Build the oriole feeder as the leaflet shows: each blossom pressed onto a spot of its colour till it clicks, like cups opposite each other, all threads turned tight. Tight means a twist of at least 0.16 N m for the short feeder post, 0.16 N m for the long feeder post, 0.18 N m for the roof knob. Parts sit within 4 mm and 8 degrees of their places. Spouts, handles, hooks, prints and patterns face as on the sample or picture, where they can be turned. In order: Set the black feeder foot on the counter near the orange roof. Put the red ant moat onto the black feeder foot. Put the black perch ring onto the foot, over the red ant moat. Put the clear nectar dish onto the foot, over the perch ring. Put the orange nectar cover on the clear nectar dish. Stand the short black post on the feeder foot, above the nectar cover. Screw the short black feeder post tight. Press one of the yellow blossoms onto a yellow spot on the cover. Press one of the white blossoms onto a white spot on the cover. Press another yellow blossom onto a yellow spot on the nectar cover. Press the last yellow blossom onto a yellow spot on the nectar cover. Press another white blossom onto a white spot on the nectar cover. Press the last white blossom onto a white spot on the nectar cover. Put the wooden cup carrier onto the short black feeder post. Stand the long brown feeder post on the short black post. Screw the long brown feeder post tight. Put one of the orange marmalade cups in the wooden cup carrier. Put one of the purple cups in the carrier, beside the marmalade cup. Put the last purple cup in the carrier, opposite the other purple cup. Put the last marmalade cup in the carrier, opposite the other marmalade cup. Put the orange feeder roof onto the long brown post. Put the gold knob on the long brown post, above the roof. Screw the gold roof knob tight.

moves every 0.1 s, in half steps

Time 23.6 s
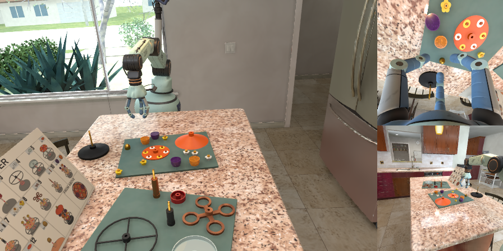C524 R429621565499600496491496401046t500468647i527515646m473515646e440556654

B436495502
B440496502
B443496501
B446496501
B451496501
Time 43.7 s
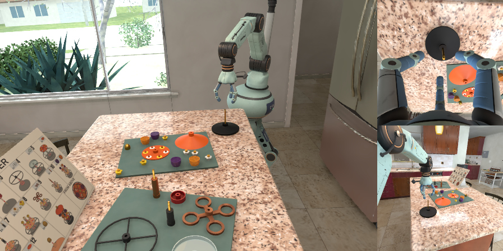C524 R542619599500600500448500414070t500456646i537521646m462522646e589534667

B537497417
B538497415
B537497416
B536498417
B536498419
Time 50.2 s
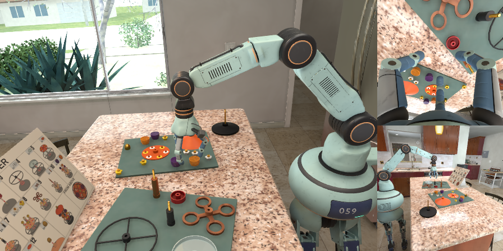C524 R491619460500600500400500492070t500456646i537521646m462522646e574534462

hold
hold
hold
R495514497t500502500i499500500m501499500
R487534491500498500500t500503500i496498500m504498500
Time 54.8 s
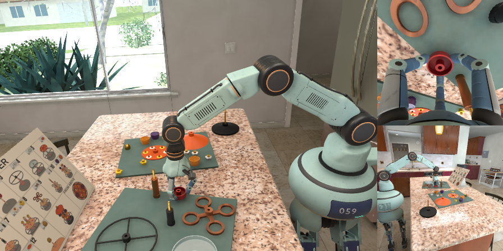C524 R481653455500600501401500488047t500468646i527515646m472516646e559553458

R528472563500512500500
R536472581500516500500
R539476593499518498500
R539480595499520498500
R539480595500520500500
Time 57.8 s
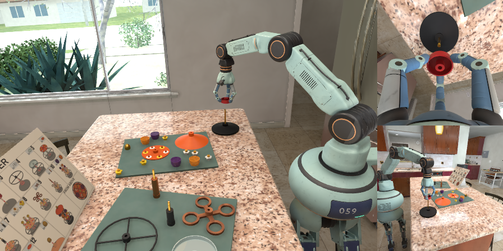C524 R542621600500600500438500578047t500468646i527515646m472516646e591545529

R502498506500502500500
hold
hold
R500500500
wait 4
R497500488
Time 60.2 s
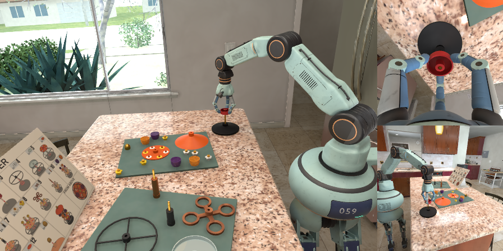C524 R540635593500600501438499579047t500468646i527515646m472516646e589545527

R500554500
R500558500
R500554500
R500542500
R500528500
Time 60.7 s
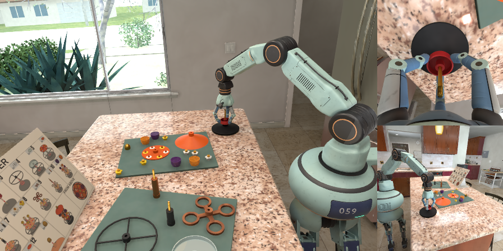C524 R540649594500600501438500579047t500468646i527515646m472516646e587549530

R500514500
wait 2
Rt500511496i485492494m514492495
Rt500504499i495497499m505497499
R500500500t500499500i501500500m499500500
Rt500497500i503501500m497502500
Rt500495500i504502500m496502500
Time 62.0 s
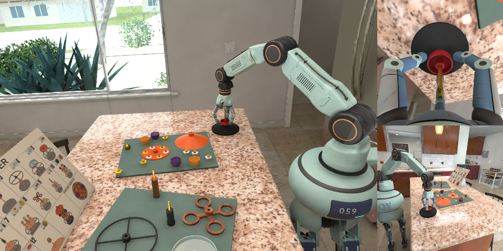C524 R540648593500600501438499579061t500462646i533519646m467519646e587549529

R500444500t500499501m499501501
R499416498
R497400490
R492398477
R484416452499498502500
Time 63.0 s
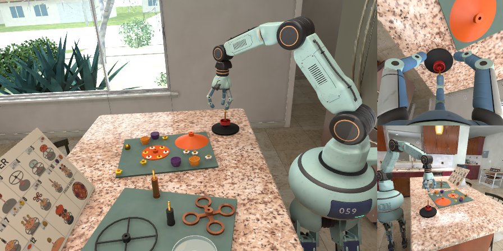C524 R531617567493600499437496577063t500461647i534519646m466520647e592529508

R465506398496496507500
R465508400496498507500
R467508397496498507500
R467508397496498507500
R465506400496498509500
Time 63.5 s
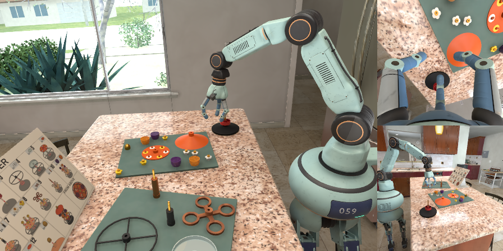C524 R521620539487599497435494576063t500461647i534519646m466520647e593524493

R465506400496496509500
R465508398496496507500
R465508398496498507500
R463508400496498509500
R463508400498496509500
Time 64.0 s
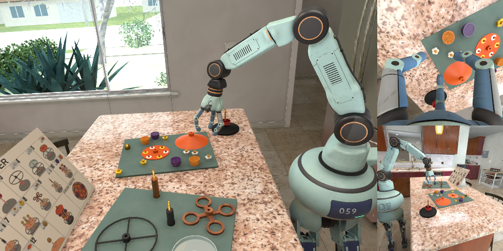C524 R512622511479598494434491575063t500461647i534519646m466520647e594521481

R460506401498496509500
R456508402496498507500
R450508406496498507500
R443508408496496509500
R439508411496496509500
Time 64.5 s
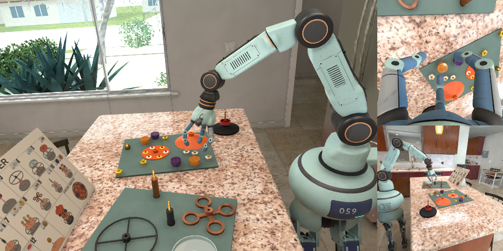C524 R499624484473596492433487573063t500461647i534519646m466520647e590523472

R438508412496498509500
R436508414498498509500
R434508415498496509500
R434508415496496509500
R432508415496498509500
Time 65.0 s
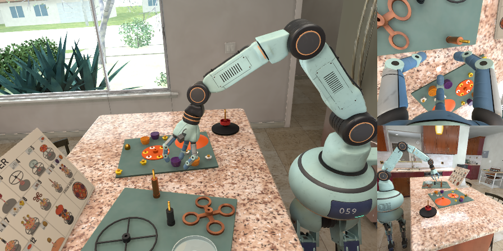C524 R481626460466593489432483571063t500461647i534519646m466520647e580530464

R435508417496498509500
R434508415498498509500
R434508415498498509500
R434508415496496509500
R435508417496496509500
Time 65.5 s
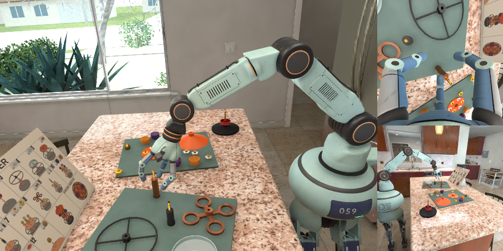C524 R463628436460591487432480570063t500461647i534519646m466520647e569541455

R433508417498498509500
R433512417498498509500
R436516420499498511500
R444526427498498509500
R451538439498498507500
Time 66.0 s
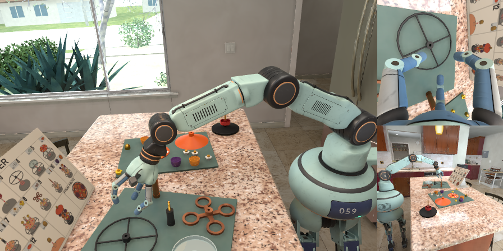C524 R446632414454587485432476569063t500461647i534519646m466520647e557561445

R463554457498498507500
R478562473
R490554488
R498540499
R499522502
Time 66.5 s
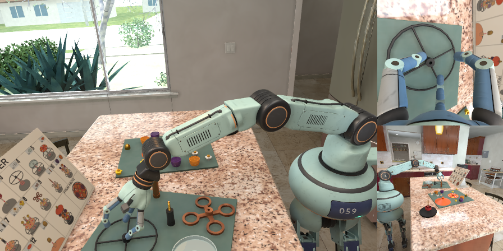C524 R440646407451586484432474569063t500461647i534519646m466520647e552575442

R500508500
R500502500
hold
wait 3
Rt500507500i494497501m506496500
hold
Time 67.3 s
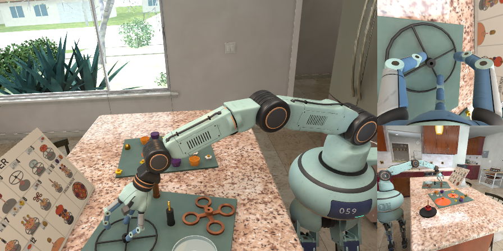C524 R440647407451586484432474569060t500462647i533519646m467519647e552575442

Rt500506500
Ri497499500
hold
hold
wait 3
R500510500
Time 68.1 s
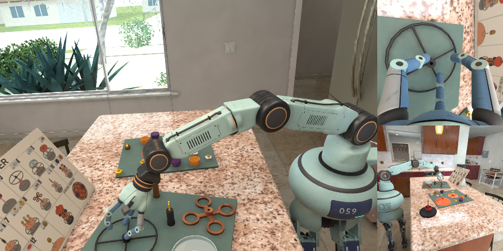C524 R440647407451586484432474569049t500468647i528516647m472516647e552575442

R500522500
R500530500
R500532500
R500526500
R502518499
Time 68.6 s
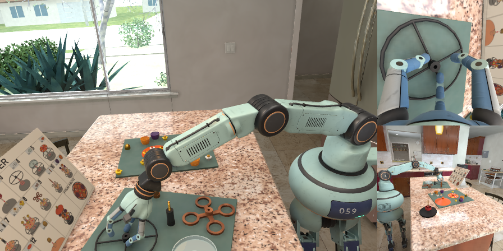C524 R440654407451586484432474569048t500468647i528516647m473517647e551578442

R502510499
hold
Rm496497501
Rm494496501
R500504500t500507501m495497501
Rt500506501m502494501
Rt500507500
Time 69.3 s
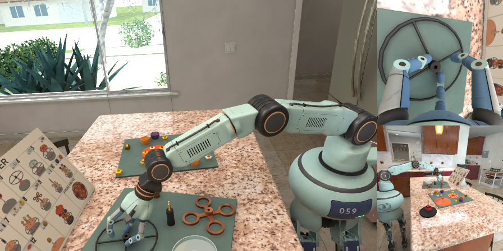C524 R440655408451586484432474569044t500473648i528516647m474516647e551578441

R500504500498500501500t500509499
Rt500509499
Rt500509499m500497501
Rt500509498m500496501
Rt500509497
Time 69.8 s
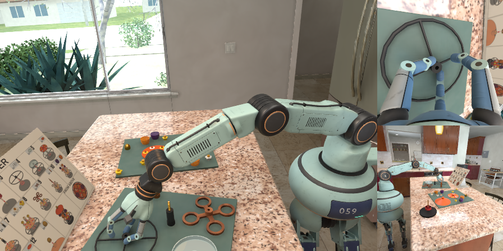C524 R440655407451585484432474569034t500482647i528516647m479513648e551578442

Rm500496501
hold
hold
R500484500
R500464500
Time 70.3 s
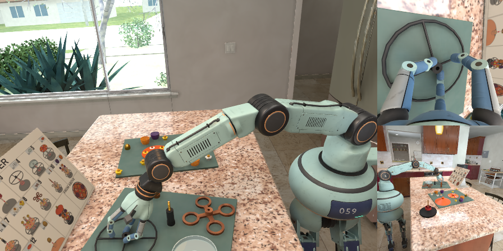C524 R440654407451586484432474569032t500485646i528516647m478513649e551577442

R500434500
R501410502
R506398515500502500500
R517400531499504498500
R529414552499508498500
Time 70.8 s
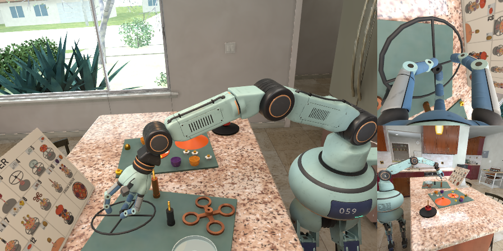C524 R442631411451586484433474570033t500487646i528516647m475512650e556565444

R541436572501510498500
R549458586501512496500
R553476593501514496500
R551486594501514496500
R554488595501514496500
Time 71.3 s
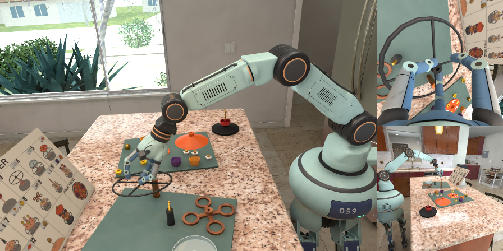C524 R455620434451587490441476577033t500487646i528516647m475512650e568543453

R554490597501514496500
R554490597501514498500
R554490595501512498500
R553488593501512498500
R554488595501514498500
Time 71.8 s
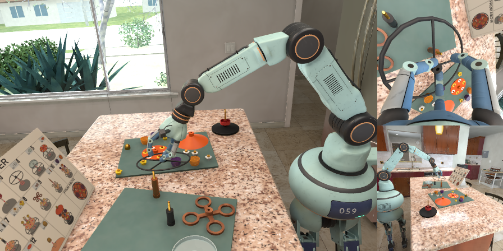C524 R470617460452587496450477584033t500487646i528516647m475512650e580530462

R554490595501514498500
R554490595501514498500
R554490595501514498500
R554490595501514498500
R554490595501514498500
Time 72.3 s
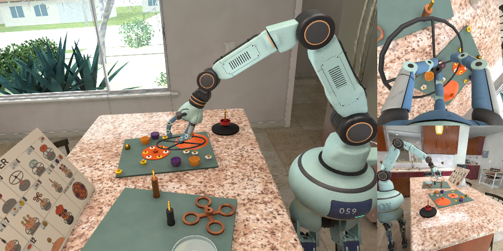C524 R484615486453588502461477589033t500487646i528516647m475512650e591522470

R554492597501514498500
R554494595501516498500
R554494595502516499500
R554496597502514499500
R554498595502514499500
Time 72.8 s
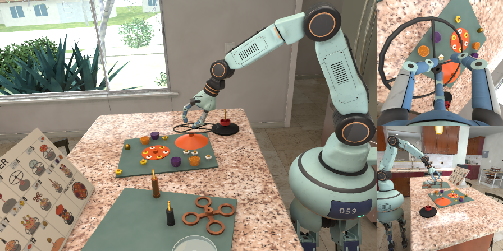C524 R499613513454588509474477594033t500487646i528516647m475512650e599518477

R554502597502514499500
R553500597502514499500
R554500597502514499500
R556500596502514499500
R554500595502514499500
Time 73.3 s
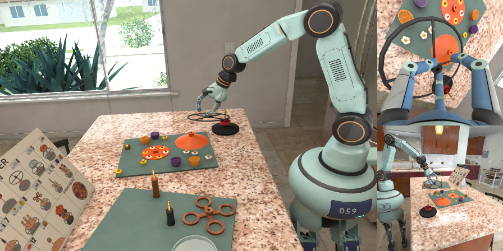C524 R514613539455588515486476596033t500487646i528516647m475512650e604517484

R554500595501514502500
R554502595502514501500
R554502597502514501500
R554500595502514501500
R554500595501514502500
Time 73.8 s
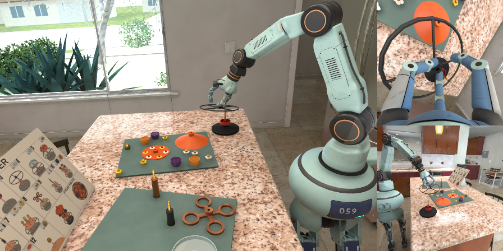C524 R529613566456587522499475597033t500487646i528516647m475512650e607518494

R553502593502514501500
R553506591502514501500
R549510586502514501500
R542524573502512501500
R533536559502508501500
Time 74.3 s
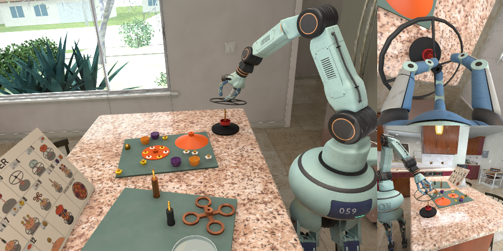C524 R542616590457586528511474596033t500487646i528516647m475512650e608522507

R520540534
R510538512500502500500
R502522499
R499506498
hold
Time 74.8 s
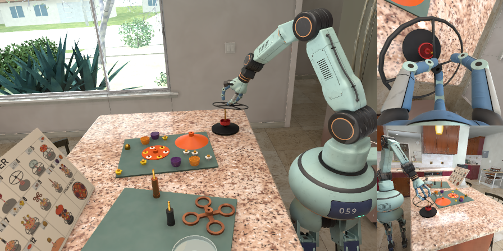C524 R545623594457586529513474596033t500487646i528516647m475512650e607524512

hold
hold
hold
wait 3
R494500500503502497500
R484500496509504493500
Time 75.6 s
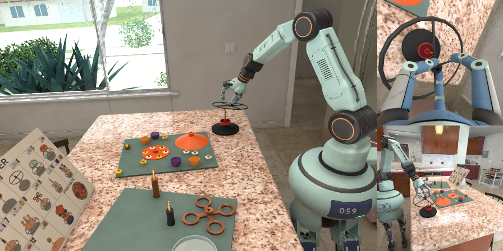C524 R544623594459586531513472595033t500487646i528516647m475512650e607524511

R475500493515506487500
R468500490520506484500
R468504490519506486500
R475510493514506490500
R487518498
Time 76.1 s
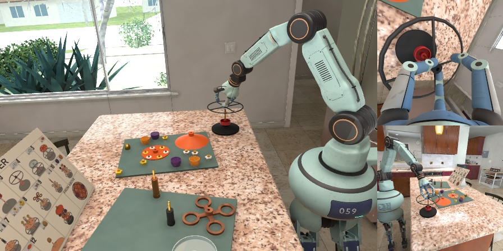C524 R537625593471584545514457589033t500487646i528516647m475512650e600525507

R496522499502500499500
R502520499
R502514499
hold
R500504500
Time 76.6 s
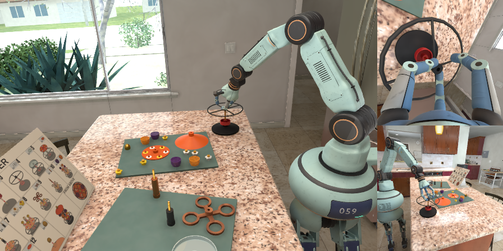C524 R537628593471584546514457589032t500487645i528516647m476513650e599526508

hold
hold
R500512500
R500524500
R498536501
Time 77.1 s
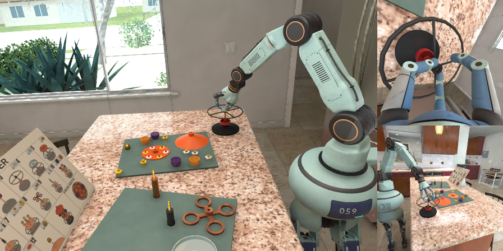C524 R537632593471584546514457589032t500487645i528516647m475512650e598527509

R500544500
R499546498
R499542498
R500532500
R500520500
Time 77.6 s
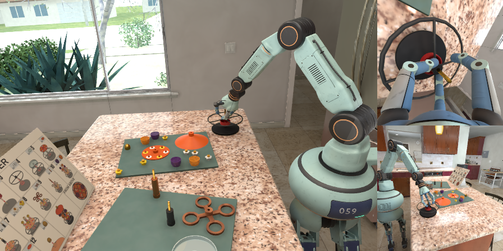C524 R537643593471584546514457589032t500488645i528516647m475512650e594531513

R500510500
hold
hold
Rt500496501m502498500
R500500500t500499500m500499500
Rt500498500i502501500m498501500
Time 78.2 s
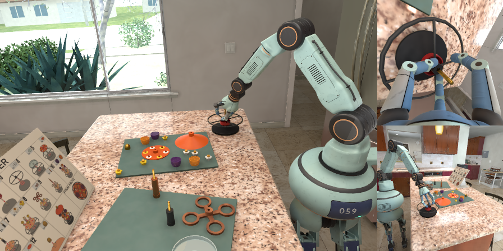C524 R537643593471584546514457589034t500486645i528517647m475513650e594532514

Rt500497500i504502500m496502499
R499500498t500484501i509505500m491506498
R499498498t500483501i506503500m495504498
R501496498i501501500m499502498
R501492498i496497499m502500498
